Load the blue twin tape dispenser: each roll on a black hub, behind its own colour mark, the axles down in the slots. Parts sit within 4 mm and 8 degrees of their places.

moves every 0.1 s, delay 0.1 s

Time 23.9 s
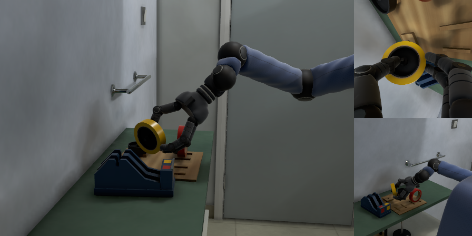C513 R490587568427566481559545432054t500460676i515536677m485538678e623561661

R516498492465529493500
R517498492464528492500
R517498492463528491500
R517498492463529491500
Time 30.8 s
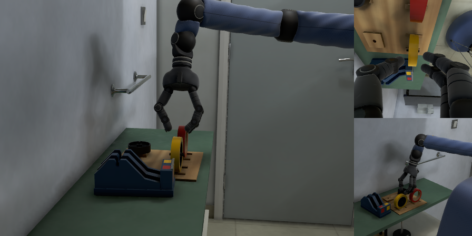C513 R503582572496593463599499487037t500470676i515530678m485529678e600503657

R500514493t500506500i500494500m500494500e500491500
R501509495t500511500i500489500m500488500e500495500
R501504497t500508501i500490501e500498500
R501502498t500501500i500499500m500498500e500499500
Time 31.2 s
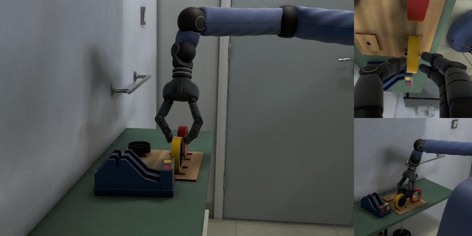C513 R503587571496593463599499487021t500478677i515522678m485521678e600500657

Rt500506497i500497498m500496498
Rt500512495i500494497m500492497
Rt500513495i500492497m500491497
Rt500513495i500490497m500489496
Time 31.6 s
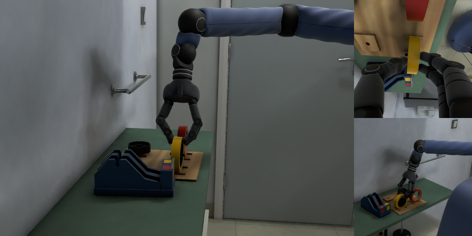C513 R503587570496593463599499487020t500479676i515522677m485521678e600499657

hold
R500497498
R500492498501500498500e495491495
R498486496504497497500e486475485
R494479491510491497500e473458469
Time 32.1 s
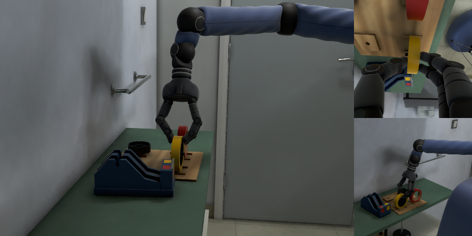C513 R502584570499594466599497490020t500479676i515522677m485521678e597494654

R492476486516487497500
R490476482521483498500
R489478481524480500500
R488478479525478501500
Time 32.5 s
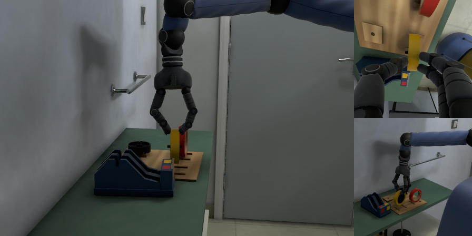C513 R498575564506600496599495515020t500479676i515522677m485521678e582474632

R487478478526476502500e466453424
R486478476526473503500e473450421
R484477473523467505500e482456430
R482478470520462506500e491466446
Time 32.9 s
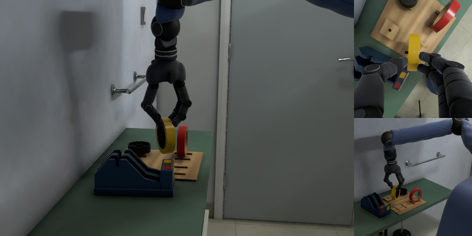C513 R491566555494596529584489553020t500479676i515522677m485521677e572454602

R480480469516457506500e498473463
R478481467512454505500e504476476
R475483466509454503500e509470478
R473486465507456502500e509474482
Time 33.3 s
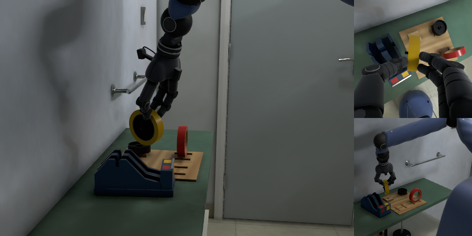C513 R480560541468589531535481592020t500479676i515522677m485521677e573442589

R473491470506463501500e501494495
R475500479504473500500e495510503
R479505489501485500500
R486505495500494501500
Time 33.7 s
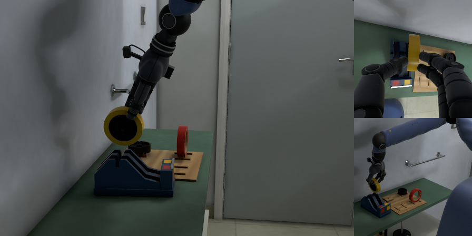C513 R470560534460588523504476597020t500479676i515522677m485521677e572441586

R494502497
R499500498500499501500
hold
hold
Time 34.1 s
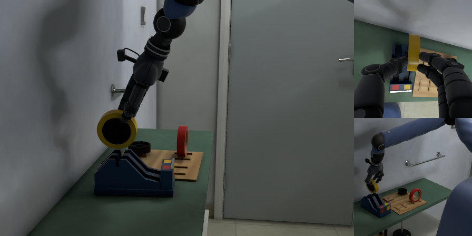C513 R469561534459588523503476597020t500479676i515522677m485521677e572442586

hold
hold
hold
R501499498
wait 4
R502500500
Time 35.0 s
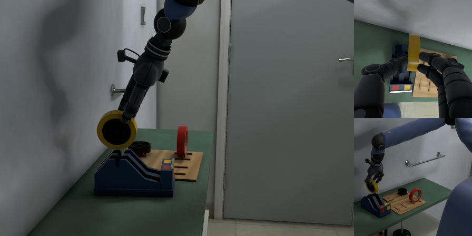C513 R469561533459588523503476597020t500479676i515522677m485521677e572442586

R504502501499501500500
R505503501
R505503501
R504503501
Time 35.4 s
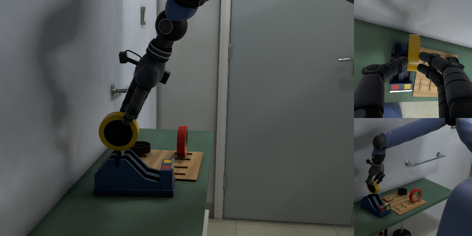C513 R470563535459588522504477597020t500479676i515522677m485521677e572443588

R502503500500501501500
R501503499
R501502497500500500500
R501501495
